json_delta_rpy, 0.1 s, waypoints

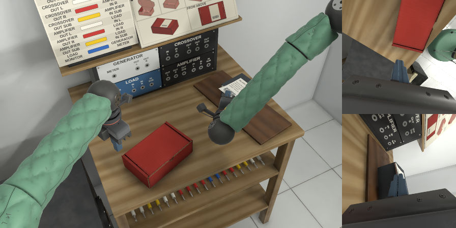R 757 -389 93, 54 -83 -13, -3 -17 98, 0. L 812 72 166, 0 0 -100, -100 -3 0, 0. Base. Camera 211 362 968, 52 -45 -73, -69 -72 -6

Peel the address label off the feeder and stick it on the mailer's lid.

{"right": {"position": {"x": 0.0, "y": 0.4, "z": 37.6}, "rotation": {"roll": 1.8, "pitch": 0.1, "yaw": 0.4}}, "left": {"position": {"x": -0.7, "y": 0.2, "z": 0.9}, "rotation": {"roll": 0.0, "pitch": 0.7, "yaw": 0.0}}, "base": {"forward": 0.2, "left": -0.1, "turn_left": 0.0}}
